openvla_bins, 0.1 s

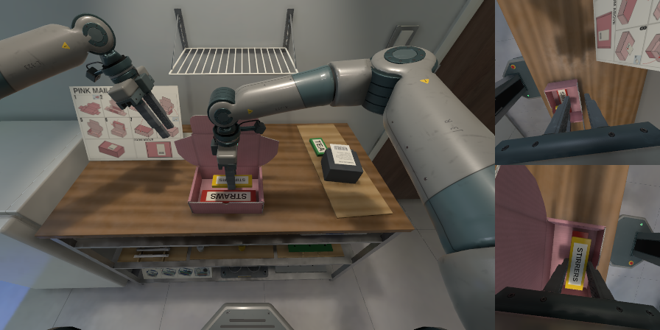R -50 46 620, 1 68 73, 0 73 -68, 44. L -250 -110 588, 31 64 70, 0 -74 68, 36. Base. Head 0 47. Camera 604, 0 -68 -73

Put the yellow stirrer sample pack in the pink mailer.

128 128 128 128 128 128 76 128 128 128 128 128 128 71 128 128 128 128 128
